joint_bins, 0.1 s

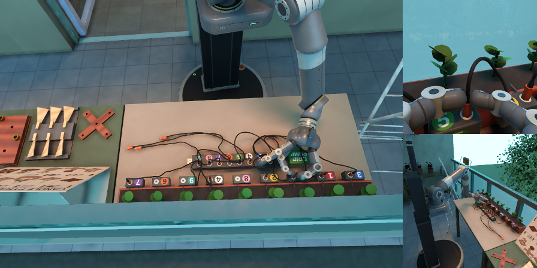R joints -19 63 11 101 80 -90 97, 756 119 113, 87 -44 -20, -45 -89 0, 2, tips 0 -16 159, 30 120 161, 0 9 161, -30 125 157. Torso joints 741. Base. Camera 961 -172 1009, -42 0 -91, 13 99 -7

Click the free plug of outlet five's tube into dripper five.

127 130 128 127 128 128 129 0 128 132 126 128 125 130 128 122 123 128 127 129 128 128 128 128
